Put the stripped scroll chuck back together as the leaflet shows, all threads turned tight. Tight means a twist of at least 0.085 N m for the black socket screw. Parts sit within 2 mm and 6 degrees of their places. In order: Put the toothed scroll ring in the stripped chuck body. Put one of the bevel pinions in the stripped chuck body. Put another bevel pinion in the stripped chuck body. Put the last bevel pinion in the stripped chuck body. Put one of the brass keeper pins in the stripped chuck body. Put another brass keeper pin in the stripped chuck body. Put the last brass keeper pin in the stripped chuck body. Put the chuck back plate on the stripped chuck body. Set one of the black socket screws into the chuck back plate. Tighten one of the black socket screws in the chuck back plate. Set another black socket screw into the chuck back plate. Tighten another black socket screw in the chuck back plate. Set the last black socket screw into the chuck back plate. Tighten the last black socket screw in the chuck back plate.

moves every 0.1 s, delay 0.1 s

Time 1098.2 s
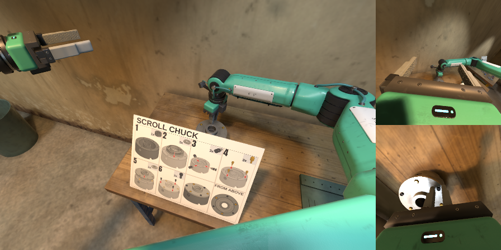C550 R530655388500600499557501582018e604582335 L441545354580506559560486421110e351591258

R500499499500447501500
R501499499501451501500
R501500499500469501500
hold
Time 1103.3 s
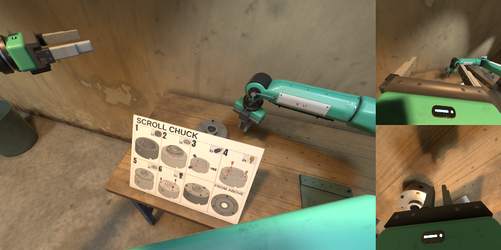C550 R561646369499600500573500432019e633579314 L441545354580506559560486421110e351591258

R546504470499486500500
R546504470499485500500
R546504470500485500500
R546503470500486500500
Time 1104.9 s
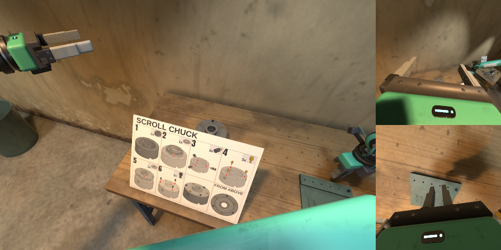C550 R640655320500600500599500512019e660542251 L441545354580507559560486421110e350591259

R531513479500489500500
R521513486500492500500
R512511492501494499500
R505507495
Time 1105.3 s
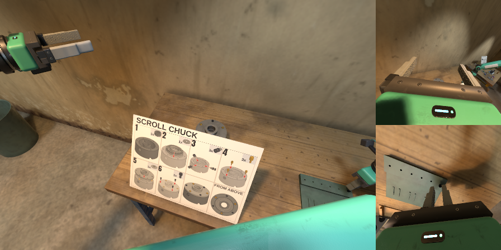C550 R651660313499600500597501526019e659538248 L441545354580507559560486421110e350591259

R501502498500499500500
hold
hold
R499499499
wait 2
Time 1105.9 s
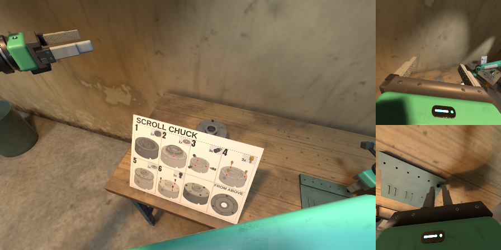C550 R653663312500600500596500528019e659539248 L441545354580507559560486421110e350591259

hold
R499502499
R499505499
R499509499
R499511499
R499509499
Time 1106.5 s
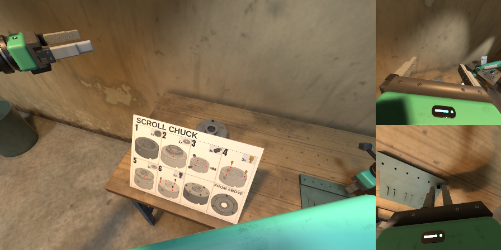C550 R653665312500600500596500528019e659540250 L441545354580507559560486421110e350591259

R499505499
R499502499
R500500499500500499481
hold
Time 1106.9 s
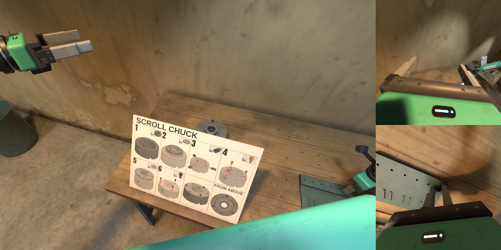C550 R652668312500600500596500528019e659542252 L441545354580507559560486421110e350591259

hold
hold
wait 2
R499497499
R499495499
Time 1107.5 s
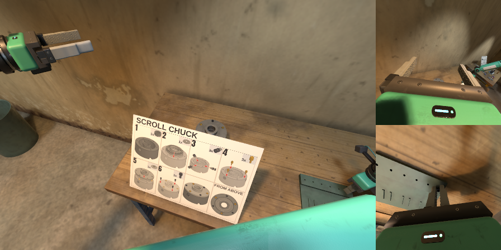C550 R653668312500600500596500528009e659542252 L441545354580507559560486421110e350591259

R498490500
R496482501500499500500
R489476503500497501500
R481474507500496500500
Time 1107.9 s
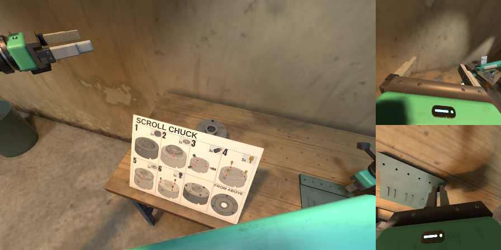C550 R651663312500600500596500529009e659540250 L441545354580507559560486421110e350591259

R470476512500495500500
R460480517500494500500
R454485520500493500500
R451489522500493500500
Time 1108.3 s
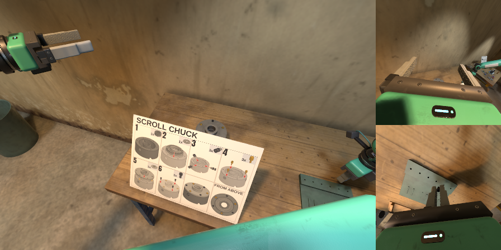C550 R638654319500600500593500537009e659538249 L441545354580507559560486421110e350591259

R450491522500494500500
R450493521500493500500
R450494521500493500500
R450494522500493500500
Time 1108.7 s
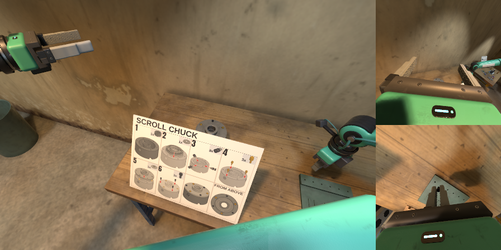C550 R619651327500600500589500545009e660547258 L441545354580507559560486421110e350591259

R450494522500493500500
R450494522500493500500
R450494522500493500500
R450494522500493500500
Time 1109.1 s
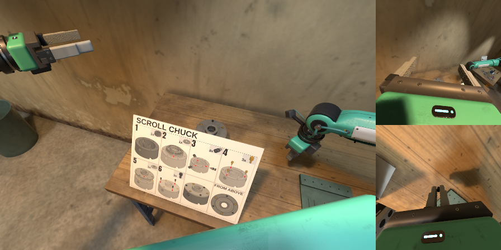C550 R598649337501600500584500554009e657560273 L441545354580507559560486421110e350591259

R450494522501494500500
R451494522501494500500
R451494522500493500500
R450494522500493500500
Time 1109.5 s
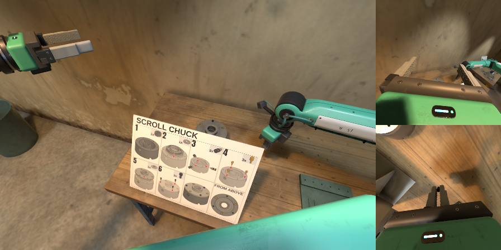C550 R574646348501600500578500562009e649574291 L441545354580507559560486421110e350591258

R450495522500493500500
R450496522500493500500
R452498521501494501500
R456500519501494501500
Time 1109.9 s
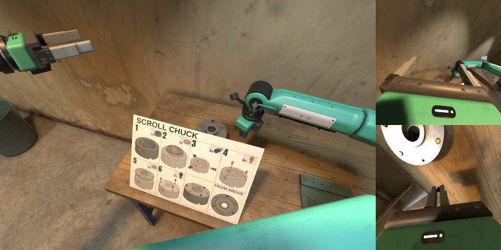C550 R553645358501600499571500570009e635585309 L441545354580507559560486421110e351591258

R464503516501495500500
R473506512500496500500
R484506506500497500500
R493504502
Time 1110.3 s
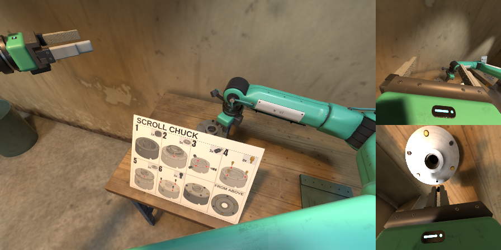C550 R539647364501600499566500575009e622591320 L441545354580507559560486421110e351591258

R498502500
R500501499
hold
hold
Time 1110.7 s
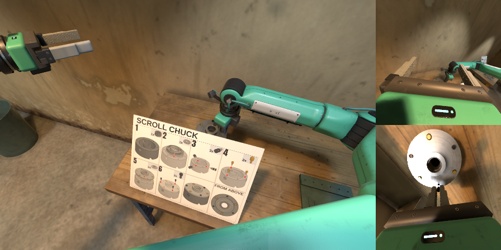C550 R537648365501600500566500575009e620592321 L441545354580507559560486421110e351591258

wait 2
Re500494503
Re501483507
Re502473510
Re501471510
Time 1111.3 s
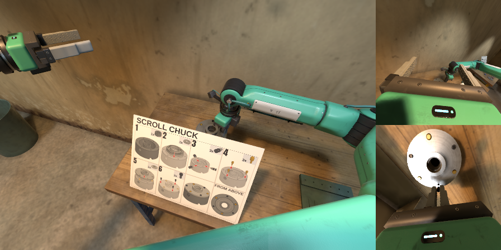C550 R538648365501600500566500575009e620588322 L441545354580507559560486421110e351591258

Re500469510
Re498469510
R500499499e497471509
Re495471509
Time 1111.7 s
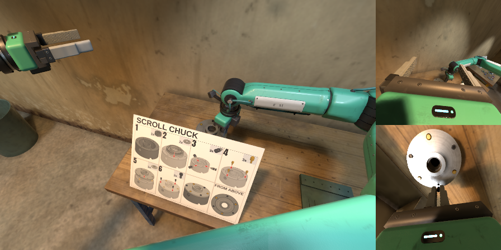C550 R538648365501600500566500575009e621575326 L441545354580507559560486421110e351591258

Re494470509
Re492470509
Re490470509
R500499499e489470508 Le501500502
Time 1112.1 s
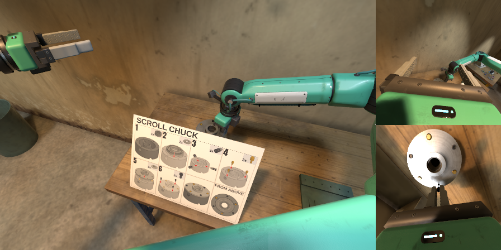C550 R537648365501600500566500575009e619562330 L441545354580507559560486421110e351591258

Re487471508
R501499498e491481505
Re494491503
hold
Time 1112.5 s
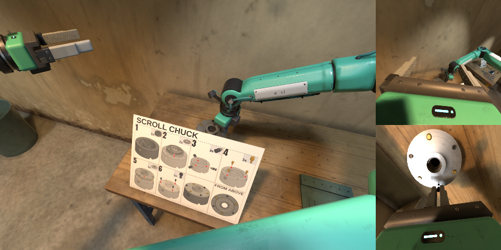C550 R538648365501600500565500576009e615551332 L441545354580506559560486421110e351591258

hold
hold
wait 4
R500500500
R501502500
